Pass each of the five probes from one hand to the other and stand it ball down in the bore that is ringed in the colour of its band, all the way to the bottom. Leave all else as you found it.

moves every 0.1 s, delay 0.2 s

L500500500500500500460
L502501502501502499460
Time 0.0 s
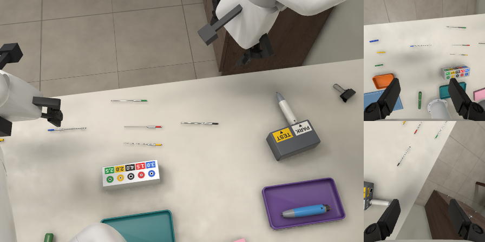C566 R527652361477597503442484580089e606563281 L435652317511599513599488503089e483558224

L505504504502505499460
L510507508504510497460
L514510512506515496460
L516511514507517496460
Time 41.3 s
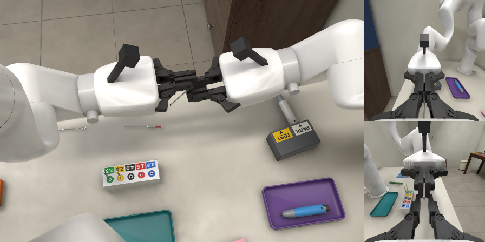C566 R509647331403516483483504598013e617562285 L507638331599497517517496402003e458555257

hold
hold
hold
hold
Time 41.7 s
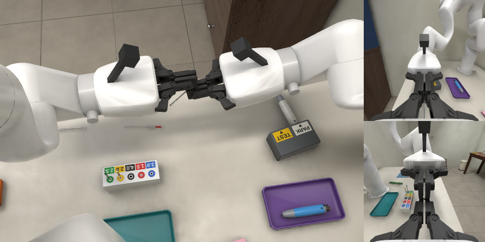C566 R509647331403516483483504598003e617562285 L507638331599497517517496402003e458555257

L500500500500500500512
hold
hold
hold
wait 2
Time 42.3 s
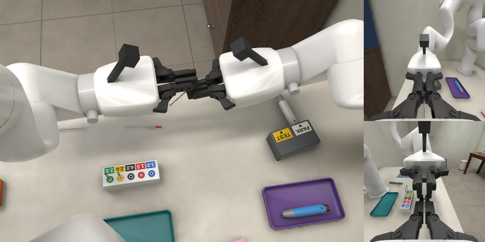C566 R509647331403516483483504598003e617562285 L507638331599497517517496402011e458555257

R501501500 L499498500
R502503500 L496494499
R498511495501499497500 L490495498500500502500
R489521486502498492500 L481502496500502505500
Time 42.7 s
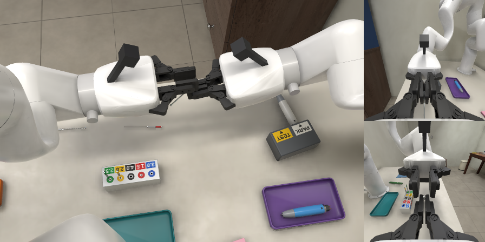C566 R509647331403516482483504598003e617562285 L507637331599497517517496401018e458555257

R478528475504497486500 L474515494500503510500
R470530469505497483500 L470528493500504513500
R467527467506496481500 L470537491500505515500
R465522466506496480500 L469541491500505516500
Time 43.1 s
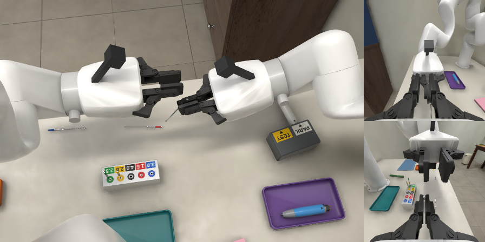C566 R504656325406529480480503598003e614563286 L499640329599506515515498401018e458554255

R465516466507496480500 L469541491500505517500
R465510465507496480500 L470542490499504517500
R468506468507497481500 L469541492499504517500
R470503471506498483500 L469542491499505517500
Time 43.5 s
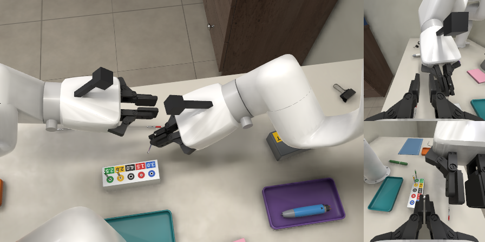C566 R490664311418553477474501597003e605565284 L487656325596527508509500400018e454556258

R478503478504499487500 L471537492500505516500
R487503489503499494500 L478529493500504513500
R496504498 L486519496500502509500
R499503500500500500500 L494510498
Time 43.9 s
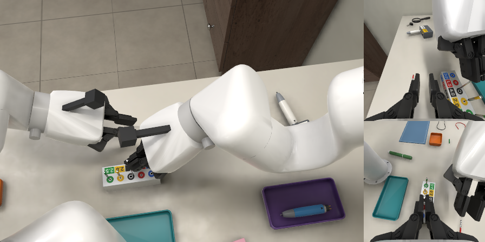C566 R480666301432570479471501596003e596566279 L475671322588546503503500400018e450557262

hold
L500500500
hold
hold
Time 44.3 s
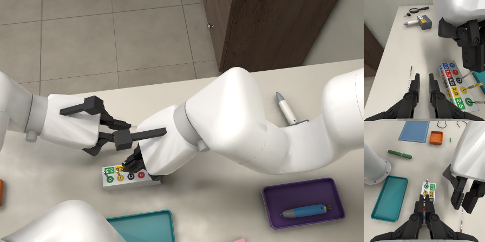C566 R480667300432571479471500596003e595567279 L472675321586551502502500400018e449558263

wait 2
R500503499
R500506499
R500507500
R499505501
R500504500
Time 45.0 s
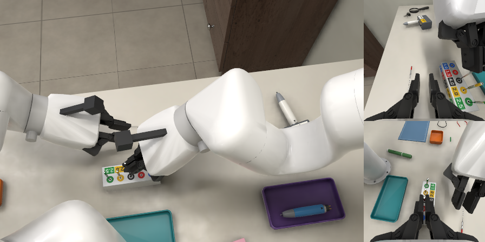C566 R480668300432571479471500596003e595567280 L472675321586551502502500400018e449558263

hold
hold
R500505500
R500511500
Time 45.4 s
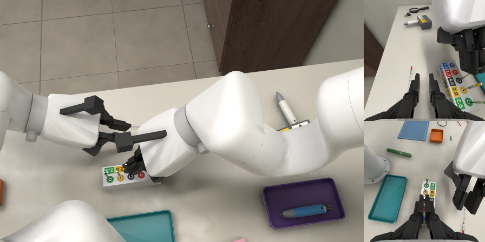C566 R480670300432570479471500596003e594568281 L472675321586551502502500400018e449558263

R500515500
R500514500
R500513500
R500511500
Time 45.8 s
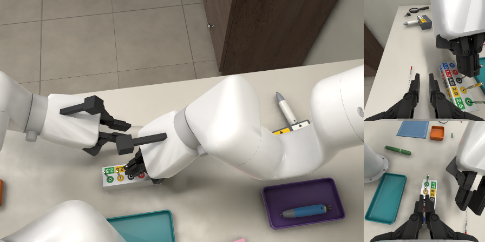C566 R480673300432571479471500596003e593570282 L472675321586551502502500400018e449558263

R500507500
R500504500
hold
hold
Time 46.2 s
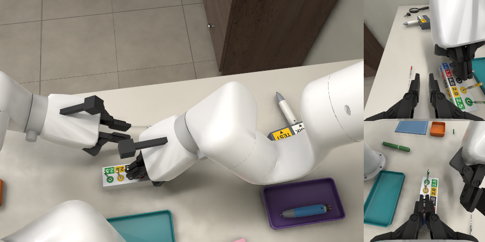C566 R480677300432570479471500596003e592572285 L472675321586552502502500400018e449558263

R500503500500500499512 L505502504500500503500
L510504508500500506500
L517505514500501510500
R500498500 L519507517500500513500
R503493500 L522508520500500514500
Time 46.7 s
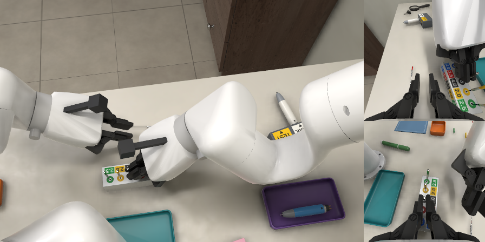C566 R480678300433571479471500596009e591572285 L474676322584554502502500400018e451557263

R508488501 L522510519500500514500
R514474499 L518510516500500512500
R519463494 L513511511500500509500
R519461490 L507510506500500505500
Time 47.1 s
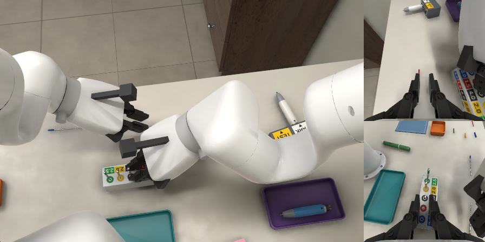C566 R481676301433571479471500596018e593571284 L482679330573568501501500400018e455557263

R517469487500500500500 L504507503
R511482491 L500504500
hold
R501500500
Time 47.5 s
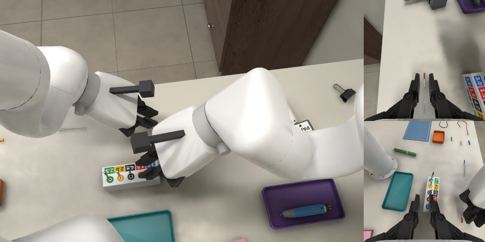C566 R488662297432571480471500596018e602561273 L486683333567574500501500400018e456557265

hold
hold
L500500500
hold
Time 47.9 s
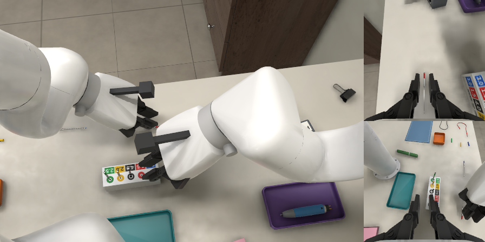C566 R489660296432571480471500596018e604560272 L485683333567574500501500400018e456557265

R500500500
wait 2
L506504500
L512509500
L516513500500499500500
L513513500
L510511500
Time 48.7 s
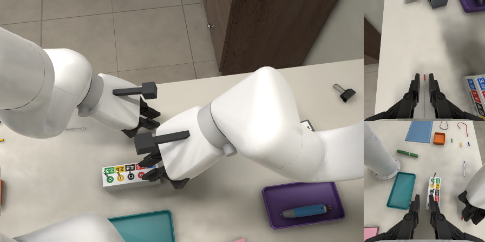C566 R489660296432571480471500596018e604560272 L488685333567574500501500400018e456558267

L505509500
L501505501
hold
L500501500
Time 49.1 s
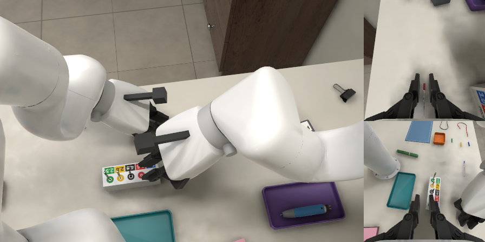C566 R489660296432571480471500596018e604560272 L491689333567574501502500400018e456559271

hold
L500500500500500500482
hold
hold
hold
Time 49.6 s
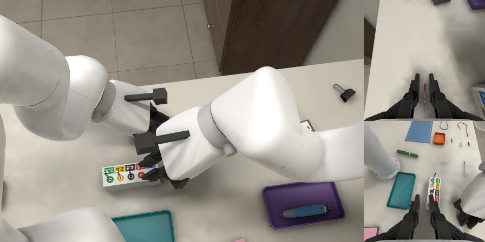C566 R489660296432571480471500596018e604560272 L492690333567574501502500400018e456560271

hold
hold
hold
hold
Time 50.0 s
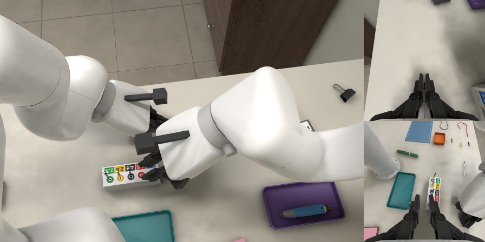C566 R489660296432571480471500596018e604560272 L492690333567574501502500400003e456560271

hold
hold
R508500507499501504500 L500495500
R518500515497502508500 L501488500
R532501528495505513500 L506475500500500496500
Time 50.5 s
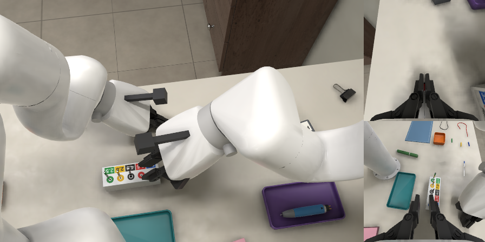C566 R489660296432571479471500596018e604560272 L492690333567574501502500400003e456560271

R538500533494506517500 L513467500499500491500
R543501538494507519500 L520463501499499485500
R544500539494507520500 L526466502499498481500
R545500539494507520500 L529469502499497478500
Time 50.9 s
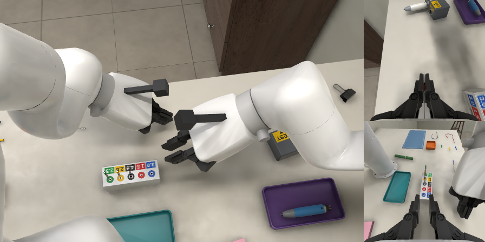C566 R501660307419556481478501597018e609559272 L495680333572569501502500400003e458557265

R546500540493507521500 L531470502499498477500
R545500539493507521500 L530471502499498477500
R545501538493506520500 L530471502499498478500
R538501532495505516500 L529471502499497478500
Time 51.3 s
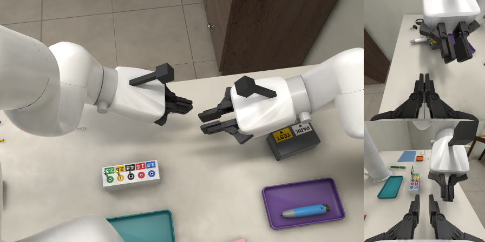C566 R518660322406531486487504599018e615559277 L506667334588547503505497400003e458557264

R529501523496504512500 L529471502499497477500
R515500512498502508500 L529471502499497477500
L529472502499498478500e490507516
L524476502499498481500
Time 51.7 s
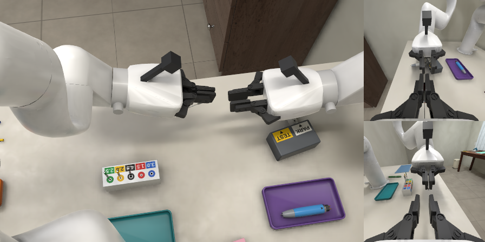C566 R532660333401511491492508599018e621564288 L518656334598519506507494400003e456558267

L517482501499498486500
L509490501499499492500
hold
hold
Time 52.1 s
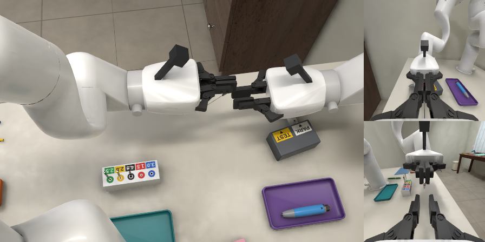C566 R532660334401509492493509599018e622565290 L526647335600497508508491401003e454560272

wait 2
R497497500
R493494500
R491492500
R492492500499500500500
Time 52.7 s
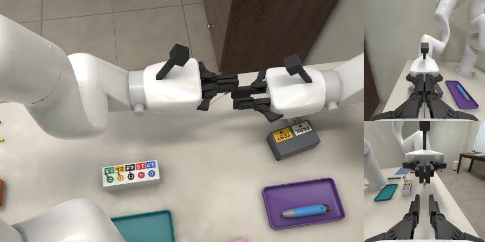C566 R532660334401509492493509599018e622565290 L527647335600496508508491401003e453560273

R494493500
R494495499
R497498500
hold
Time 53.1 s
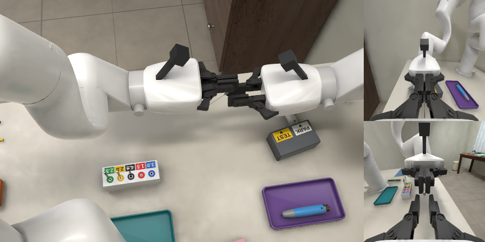C566 R529657334401509491492509599018e621564288 L527647335600496508508491401003e453560273

hold
R500500500500500500482
hold
hold
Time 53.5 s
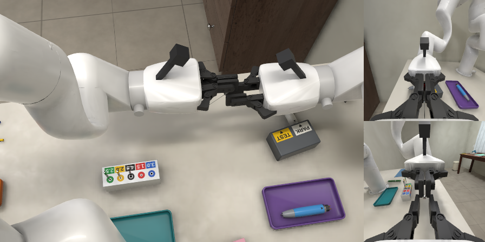C566 R528657334401509491492509599018e621564288 L527647335600496508508491401003e453560273

hold
hold
L500500500
hold
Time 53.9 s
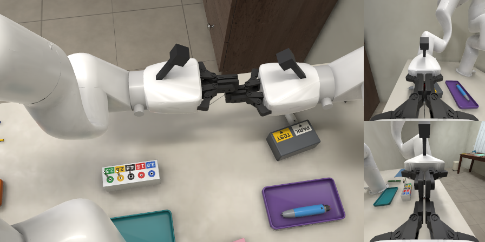C566 R528657334401509491492510599003e621564288 L527647335600496508508491401003e453560272

hold
hold
hold
L500500500500500499512
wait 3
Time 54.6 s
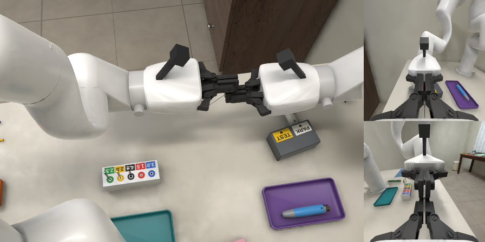C566 R528657334401509491492510599003e621564288 L527647335600496508508491401003e453561273

hold
hold
R501501500 L499498500
R502503499 L497494500
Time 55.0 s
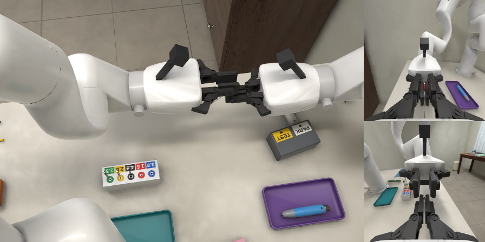C566 R528657334401509491492510599003e621564288 L527647335600495508507491401018e453561273

R497504495501499497500 L489493500501500503500
R487505487502497492500 L479495498501501508500
R473505478504496487500 L468503496501502513500
R464506473505495484500 L463514494501503517500
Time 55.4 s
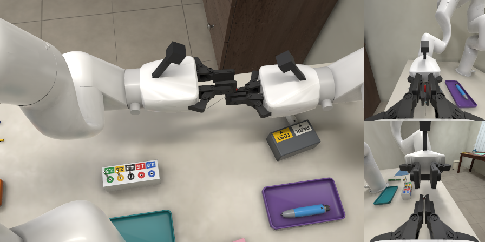C566 R528658333401511491492509599003e621564288 L524645335600498508508492401018e454560271

R460505471506495483500 L459523493501503519500
R459504471506495482500 L459525492502504520500
R458504470506494481500 L458526493502504521500
R458504470506494481500 L458526493502504522500
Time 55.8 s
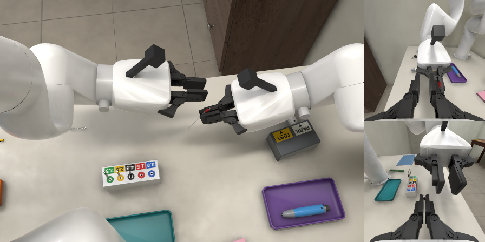C566 R514660323406531485486505599003e615561281 L510651332598520505506494400018e456556263

R459504471506495482500 L459525493502504521500
R459507469506495482500 L457525493502504521500
R462508472506495483500 L459525493501504521500
R465510475505496484500 L458526493501504522500
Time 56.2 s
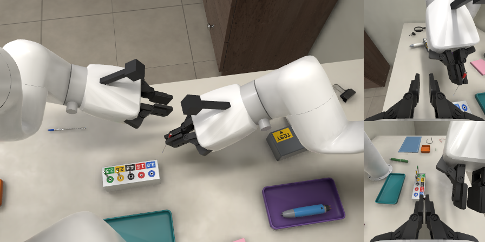C566 R498662310419555480478502597003e609561277 L493661329589546501502498400018e457555258

R473509482504497489500 L463523493501504520500
R485508489503498494500 L469518495501503516500
R496506498 L481512497501502510500
R500504501 L491506499
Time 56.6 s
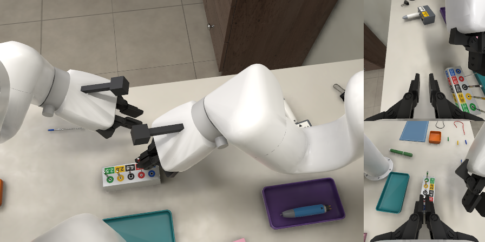C566 R485666301431570480472500596003e600564277 L477670326573568498498500400018e458555255

L498502499500501502500
L500500500
hold
hold
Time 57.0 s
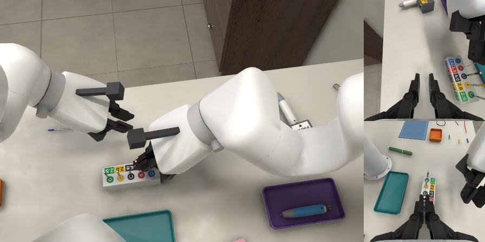C566 R485667301432571480472500596003e598565278 L473672326569573498497500400018e458554255

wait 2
R500503500
R500506500
R500508499
R500506500
